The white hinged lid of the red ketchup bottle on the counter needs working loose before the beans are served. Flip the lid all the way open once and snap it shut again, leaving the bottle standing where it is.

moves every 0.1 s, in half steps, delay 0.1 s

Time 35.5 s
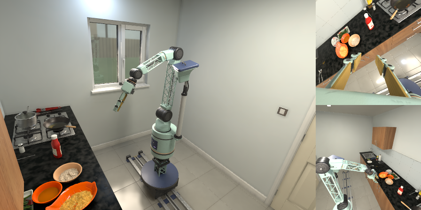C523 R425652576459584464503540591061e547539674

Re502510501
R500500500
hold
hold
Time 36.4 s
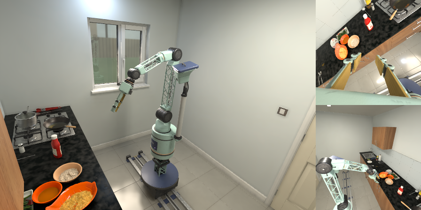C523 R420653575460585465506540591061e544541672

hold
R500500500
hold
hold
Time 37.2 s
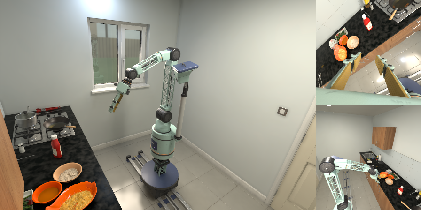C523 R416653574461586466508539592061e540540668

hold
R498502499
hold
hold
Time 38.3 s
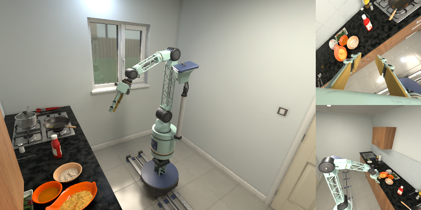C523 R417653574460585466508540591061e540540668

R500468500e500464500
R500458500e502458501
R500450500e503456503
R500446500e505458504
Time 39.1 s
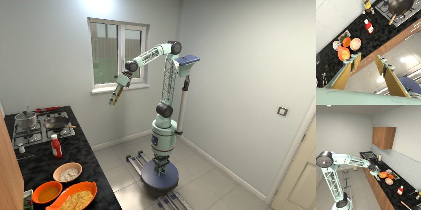C523 R417636574460585466508540591061e540524669

R500462500e500458500
R500458500e502458501
R500458500e502458501
R500458500e502458501
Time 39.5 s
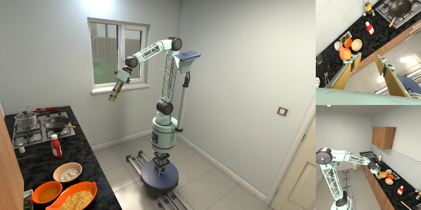C523 R417627574460585466508540591061e540516669

R500460500e500458500
R500460500e500458500
R500462500e500458500
R500458500e502458501
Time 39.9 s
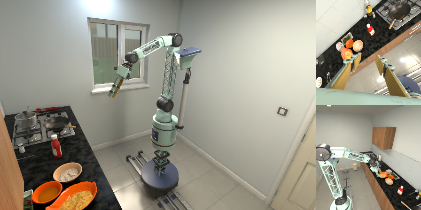C523 R417619574460585466508540591061e540507669

R500458500e502458501
R500460500e500458500
R500460500e500458500
R500458500e502458501
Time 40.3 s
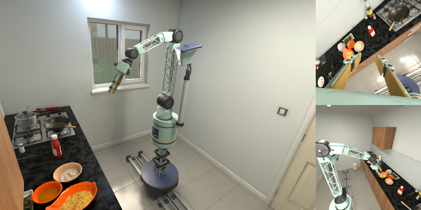C523 R417611574460585466508540591061e540499669

R500456500e502458501
R500458500e500458500
R498460499e500458500
R500460500e500458500
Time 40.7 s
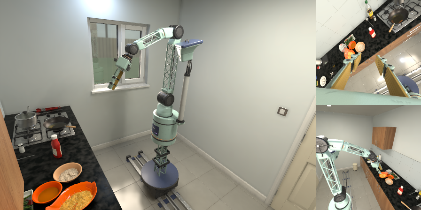C523 R417602574460585466508540591061e541490669

R500460500e500458500
R500458500e502456501
R500462500e500456500
R500468500e499456498
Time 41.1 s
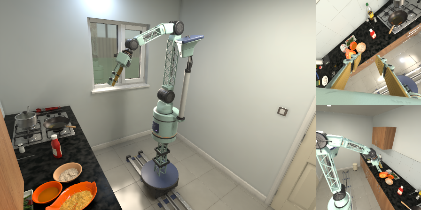C523 R417593574460585466508540591061e540482669

R501478498e499466498
R499488498e498482499
hold
hold
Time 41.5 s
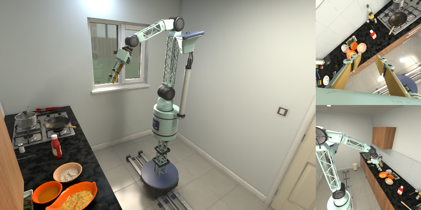C523 R417588574460585466508540591061e540475668

hold
hold
hold
R500500500
R500506500e502506501
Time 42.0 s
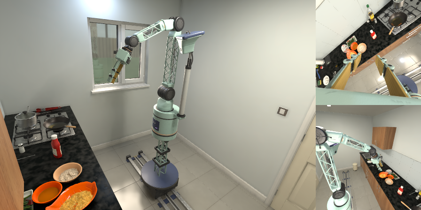C523 R417588574460585466508540591061e540475668

R500516500e502516501
R500524500e503526503
R500530500e503532503
R500538500e503538503
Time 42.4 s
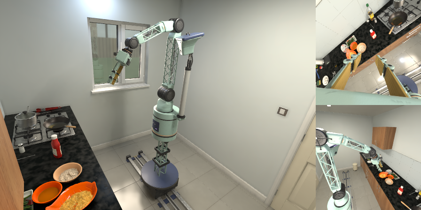C523 R417592574460585466508540591061e540478668

R500546500e502544501
R500552500e500546500
R500556500e500546500
R500552500e500546500
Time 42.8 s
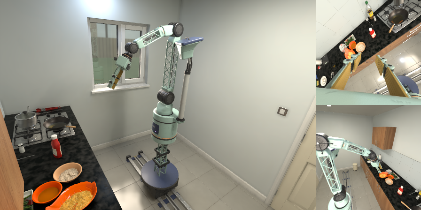C523 R417602574460585466508540591061e540487668

R500550500e502546501
R500544500e502544501
R500546500e502544501
R500546500e502544501
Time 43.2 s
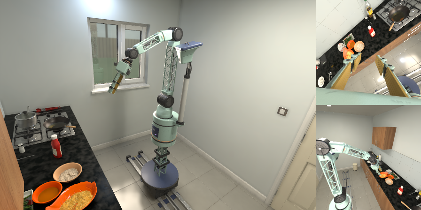C523 R417612574460585466508540591061e539496668

R500542500e503544503
R500542500e503544503
R500546500e502546501
R500546500e502546501
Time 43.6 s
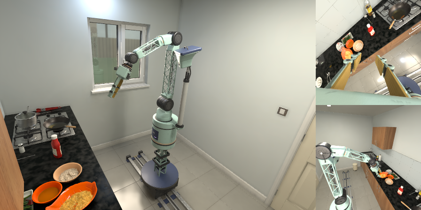C523 R417621574460585466508540591061e539505668

R500546500e502546501
R500546500e502546501
R500546500e502546501
R500544500e502546501
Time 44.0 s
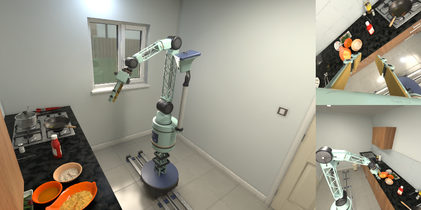C523 R417631574460585466508540591061e539515668

R500546500e502546501
R500548500e502546501
R500548500e502546501
R500546500e502546501
